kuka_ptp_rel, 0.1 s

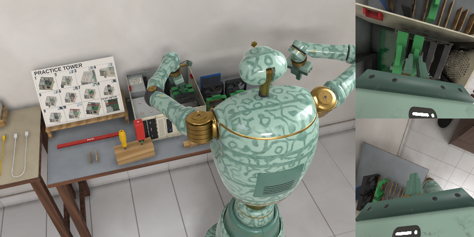R joints 123 69 -109 134 -137 120 76, 386 -338 1080, 20 -27 -94, -82 -58 -1, 0. L joints 84 29 -80 61 120 -96 -30, 603 191 952, 1 -25 -97, -100 -1 0, 11. Torso joints 345. Base. Camera -878 482 2238, 70 -12 -70, -22 -97 -6

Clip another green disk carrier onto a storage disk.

R: PTP_REL {A1 0.04, A2 0.06, A3 0.00, A4 0.14, A5 -0.02, A6 0.05, A7 0.05}
L: PTP_REL {A1 0.37, A2 0.24, A3 0.05, A4 0.50, A5 0.34, A6 -0.45, A7 0.50}
L: GRIP(0.0)
